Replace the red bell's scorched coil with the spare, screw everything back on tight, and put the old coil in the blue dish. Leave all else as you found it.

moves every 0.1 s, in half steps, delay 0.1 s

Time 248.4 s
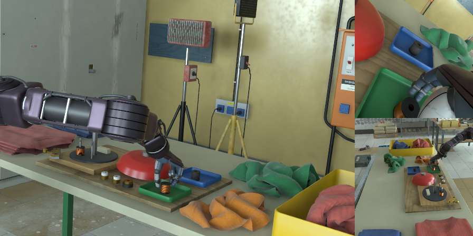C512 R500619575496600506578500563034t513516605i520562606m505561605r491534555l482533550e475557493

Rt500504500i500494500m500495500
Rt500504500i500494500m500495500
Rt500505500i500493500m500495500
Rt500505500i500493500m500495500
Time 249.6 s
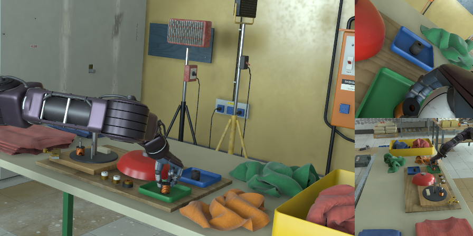C512 R499619575496600506578500563021t513521605i520554605m505555605r492534552l482533547e475557493

R496484503
R486476513r500500498l500501498
R471472525
R450468541
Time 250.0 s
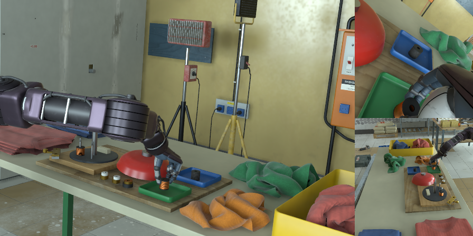C512 R498616576496600506578500563021t513521605i520554605m506555605r492533550l482534545e475556493

R435464553r500501498l500501498
R422462565e518472569
R418464567e516466579
R419464570e513464586
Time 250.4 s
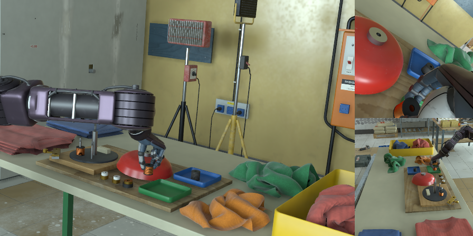C512 R484609588496600506578500563021t513521605i520554605m506555605r492534548l482535543e478553503

R418466567r500501499
R417466569
R416468568e491454602
R415470570e478436608
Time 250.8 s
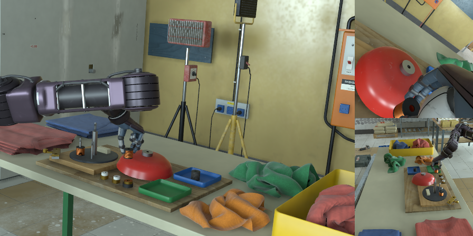C512 R468602602496600506578500562021t513521605i520554605m506555605r492535547l482535543e480546522

R415470570e464428610
R416474571e451430608
R417478569e443438601
R424486561e444454588
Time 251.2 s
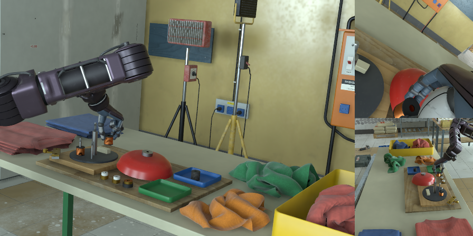C512 R451597617496600505578500562021t513521605i520554605m506555605r492535547l482535543e473532545

R433494553e449474573
R453508536e468496551
R472514522
R488512509
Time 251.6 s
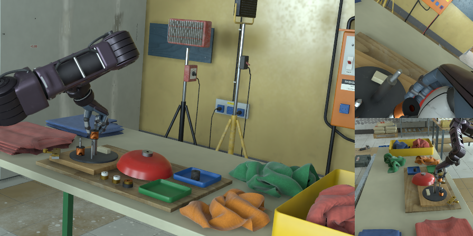C512 R439597627496600505578500562021t513521605i520554605m506555605r492535547l482535543e463526561

hold
hold
hold
Rt502515496r500501500
hold
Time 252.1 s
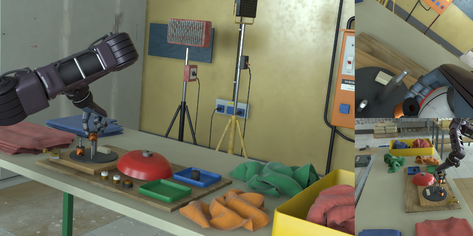C512 R438598627496600506578500563021t513521605i520554605m506555605r492535547l482535543e462527563

R496500498
R496502498498500499500
R498506499
R498510499
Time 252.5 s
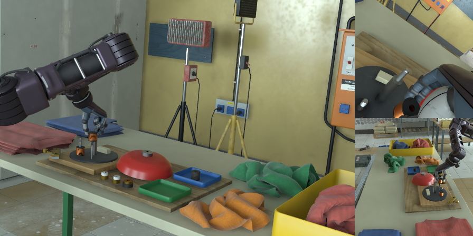C512 R438599627496600505578500563021t513521605i520554605m506555605r492536547l482535543e462527563

R498512499
R496510498
R496510500
R497510501
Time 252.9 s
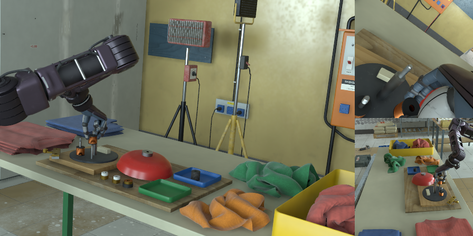C512 R438601627496600505578500563021t513521605i520554605m506555605r492536547l482535543e462528564

R497510501
R498510499
R498512499
R498512499
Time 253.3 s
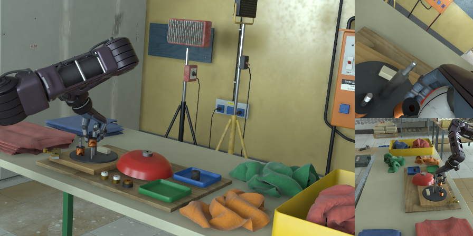C512 R438604627496600505578500563021t513521605i520554605m506555605r492536547l482535543e462530565

R497510501
R496510500
R498510499
R498510499
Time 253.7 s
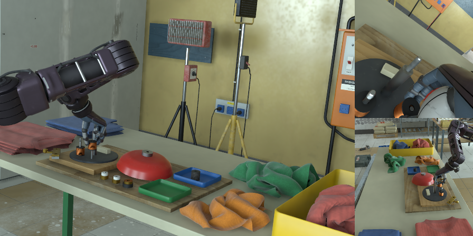C512 R438607627496600505578500563021t513521605i520554605m506555605r492536547l482535543e462532565

R498510499
R496510500
R496510500e493500508
R498510499e494500506
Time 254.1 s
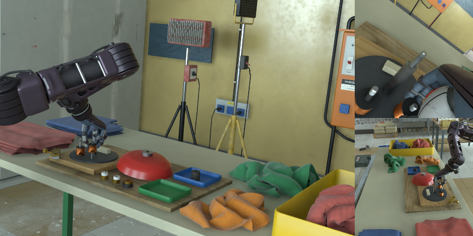C512 R438609627496600505578500563021t513521605i520554605m506555605r492536547l482535543e463533566

R498510499e497506505
R498510499
R498510499
R498510499
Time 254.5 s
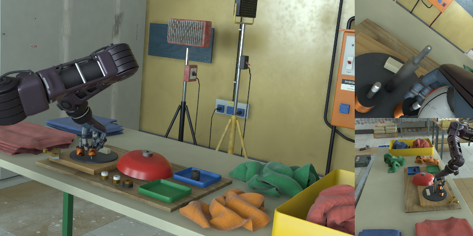C512 R438611627496600505578500563021t513521605i520554605m506555605r492536547l482535543e462534567

R497510501
R496510500
R496508500
hold
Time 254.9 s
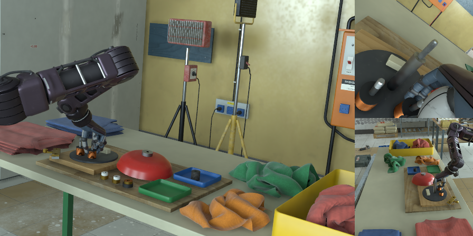C512 R438614627496600505578500562021t513521605i520554605m506555605r492536547l482535543e462536568

R498500499
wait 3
Rt501513496i499494498m499494498
Rt500505499i500498499m500498499
Rt500499500i500501500m500501500
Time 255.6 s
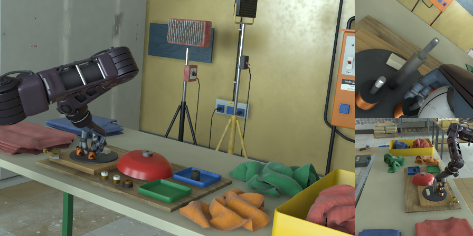C512 R438614627496600505578500563021t514521604i520554605m505555605r492536547l482535543e462536568

Rt500497500i500503500m501503500
Rt500495500i500505500m500505500
Rt500495500i500508500m500506500r500500501l500499501
Rt500498500i500506500m500504500r500498505l500498505
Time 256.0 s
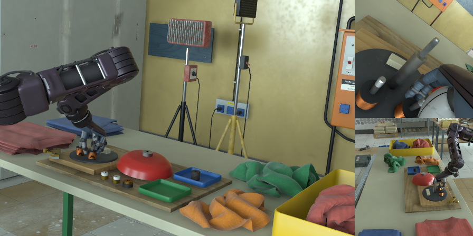C512 R438614627496600505578500563029t513517605i520558605m506559605r492536547l482535543e462536568

Rt499500500i500503500r500499504l500499503
Rr500497504l501498503
R497498501r500498503l501499504
R497494501t500501500
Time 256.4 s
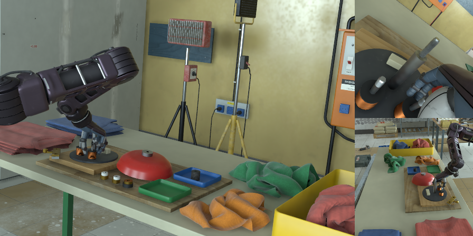C512 R438614627496600505578500563033t513516605i520562605m506562605r492533552l482532547e462536568

R497482501m499500500r500500502
R498466499
R498450499
R496442498499500497500r500501501
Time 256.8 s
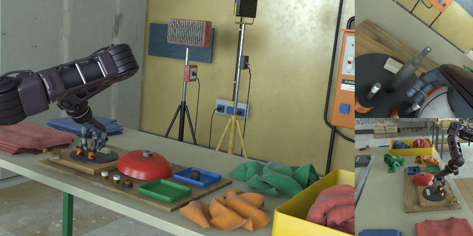C512 R438608627496600505578500563033t513517605i520562605m505562605r492533554l482532550e462533566

R489442499497488496500e493458483
R480444499495472493500
R465456497494460490500
R448474495492452489500
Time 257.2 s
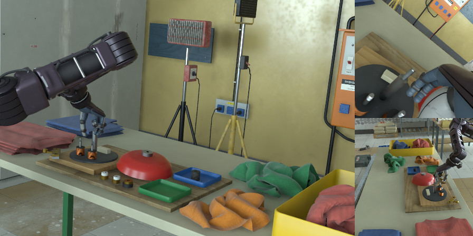C512 R435597627500600502566498575033t513517605i520562605m505562605r492534555l482533550e461525563

R428498500493448487500
R413518505494444486500e467496539
R408536514494442486500e461508552
R415546522497442485500e462520554
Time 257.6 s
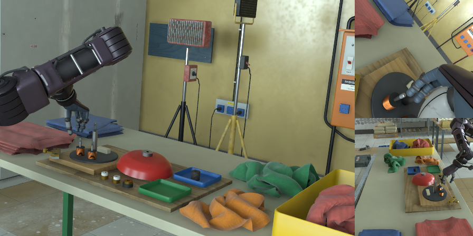C512 R421598627509600499537497593033t513517605i520562605m505562605r492534555l482533550e457523567

R429550526499444486500e472534548
R445548527500448487500e488552539
R464538521502454488500e501548523
R479530514503462490500e508540511
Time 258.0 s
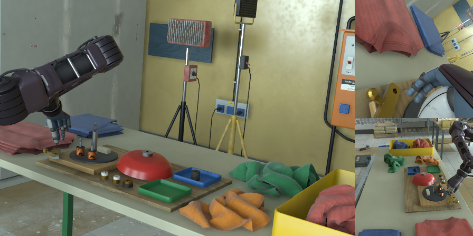C512 R408608633519598503499497600033t513517605i520562605m505562605r492534555l482533550e451530577

R490516506503476495500e511524501
hold
hold
R498500499
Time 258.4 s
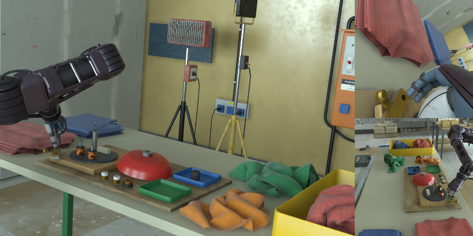C512 R406611634522597508484496599033t513517605i520562605m505562605r492534555l482533550e452536578

hold
Rt500495501i500506500m500502500r500500501
Rt500481501i500522498m500514500r499500510l500500502
Rt500464494i498535492m500532495r497517534l499504522
Rt500460486i497539486m499539490r495551540l495530538
Rt499470484i498528486m498534487r497573523l492565524
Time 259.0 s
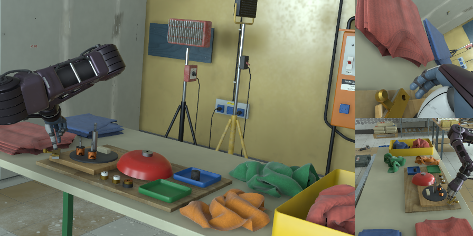C512 R407611634521597508484496599067t513499606i520582604m505576605r491534568l482531555e452536578

Rr499558503l492569499
Rt500494494m499510494r502529492l495543485
Rt501498497m500504497r502513493l500513489
Rt501501501i499495504m500495504r501498503l502495504
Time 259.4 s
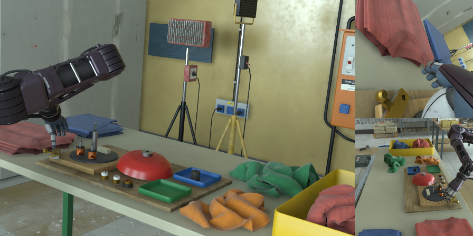C512 R407611634521597508484496599081t512470590i518609590m503609592r489604592l474600576e452536578

R498512499t500509508i499488509m500487509r500490508l502489509
R498526499t500511509i500488509m500487509l501489509
R498538499500498500500t500511508i500488508m500487508r500488508l500488508
R498538499t500507504i500488507m500488506r500488505l500490505e506540506
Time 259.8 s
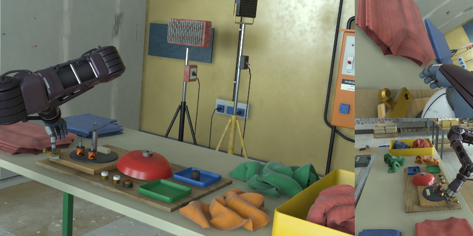C512 R407614634521597508484496599081t512476596i517600597m503600599r489599597l477590584e453538579

R498532499t500505503i500488506m500488504r500488503l500495503e511542501
R498522499t500506503i500487504m500489502r500488501l500497501e509536500
R498512499t500508504i500489502r500494500l500499501e504522500
Rt500510504i500503499m500494500r500495500
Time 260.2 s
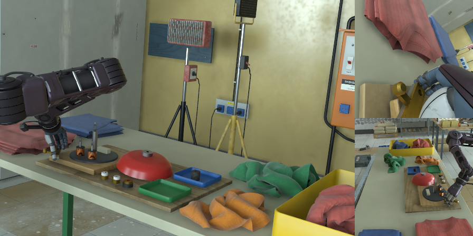C512 R407621634521597508483496598081t512485601i518584605m503584605r489583602l476581589e454547580

Rt500504501i500500501m500499500r500496500l500499501
Rt501510502i500495501m500498500
Rt501514503i500485502m500497500
Rt501516504m500495501
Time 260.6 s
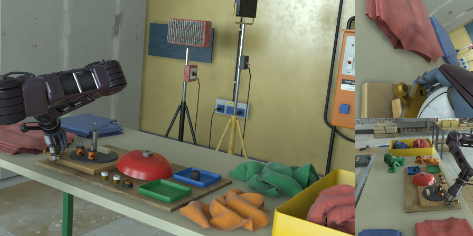C512 R407621634521597508483496598081t512489603i518584605m503583605r490578602l477579590e454547579

Rm500493501
Ri499491502
Rt501515503m500494500
Rm500495500
hold
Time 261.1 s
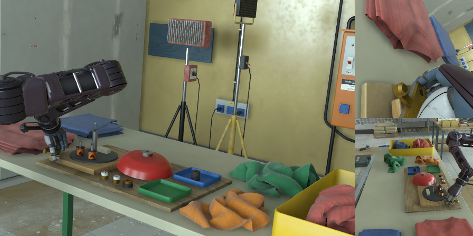C512 R407621634521597508483496598081t512489603i517583606m503583605r490578602l477579590e454547579

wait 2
R498492499
R500482500500498500500
R507462499500488500500
R518446496500474500500
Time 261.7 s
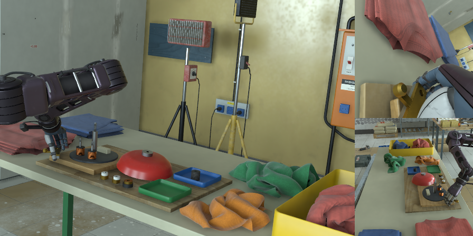C512 R407620634521597508483496598081t513490603i517583606m503583605r490578602l477579590e455546579

R541432491500462500500
R563428489500454500500t499513503i500489502m500494500e538420421
R575436488500450500500e533424418
R573450487498450499500e516432432
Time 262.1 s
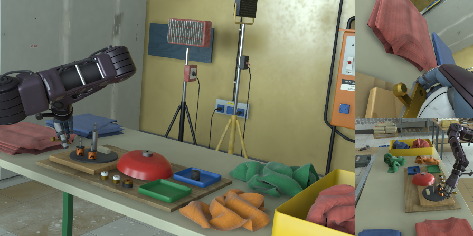C512 R415608633519597512459496591081t513490603i517583606m503583605r490578602l477579590e461533567

R559468491500456500500e510458451
R547482498503462499500e522502464
R535498498500466500500e542556468
R522512496500466500500e546584475
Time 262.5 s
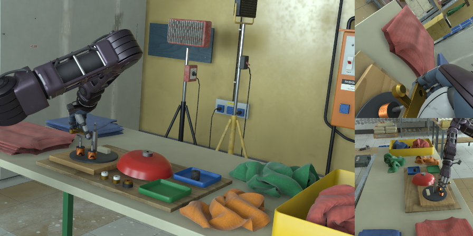C512 R428600631514597518433496574081t513488603i518582606m503582605r489578602l477579590e466526556

R514520496500468500500
R504514497500478500500
hold
hold
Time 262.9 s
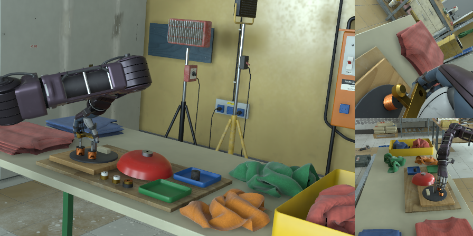C512 R432603631509597520419495559081t513488603i518582606m503582605r489578602l477579590e472540553

hold
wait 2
R496498498
hold
R496498498
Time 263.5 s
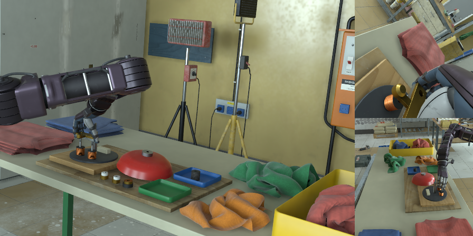C512 R432604631509597520419495558081t513488603i518582606m503582605r489578602l477579590e472540552

hold
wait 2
R496500500498502499500
R495502502496504500500
R495506502
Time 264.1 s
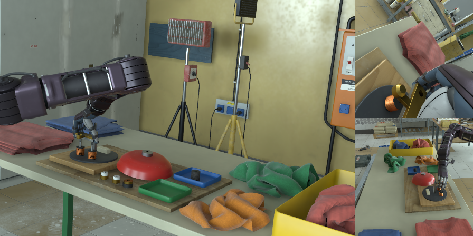C512 R431604631509598519419496559081t513488603i518582606m503582605r489578602l477579590e472540553

R497508501
R498508499
R498506499
R497508501
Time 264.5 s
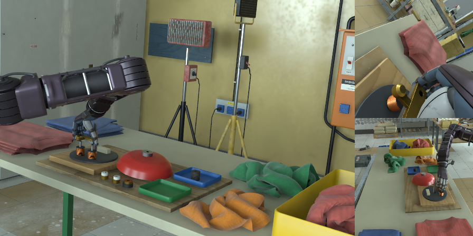C512 R431606631509598518420497560081t513488603i518582606m503582605r489578602l477579590e472541554

R497510501
R496510498
R496510498
R498510499
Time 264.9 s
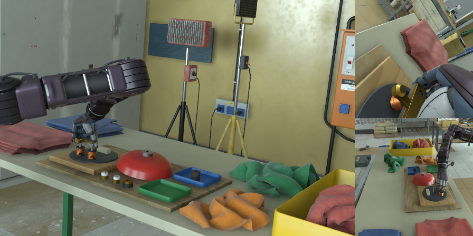C512 R431608631509598518420496560081t513488603i518582606m503582605r489578602l477579590e472542554

R498510499t499514502m501495500
R498510499
R496510498
R496510498
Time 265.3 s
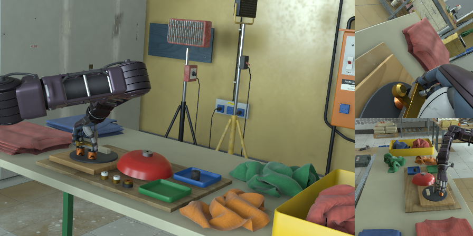C512 R431611631509598518420497560080t512490603i518583606m504583605r489578602l477579590e472543555

R496508500
R497504501
R497500501
Rt499511502m500493500
